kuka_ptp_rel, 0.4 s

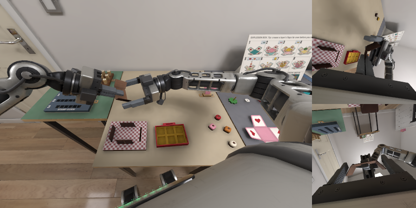R joints 60 51 -80 107 -19 32 -98, 412 -9 992, 4 100 -9, -100 3 -3, 98. L joints 65 44 -65 111 -76 55 -127, 411 6 1000, 0 -82 -57, -4 -57 82, 1. Torso joints 398. Base. Head -20 50. Camera 112 -26 1266, 60 -22 -77, -34 -94 0

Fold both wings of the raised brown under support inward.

R: PTP_REL {A1 3.37, A2 2.21, A3 0.35, A4 2.43, A5 -0.20, A6 0.08, A7 4.13}
R: GRIP(62.5)
L: GRIP(0.2)
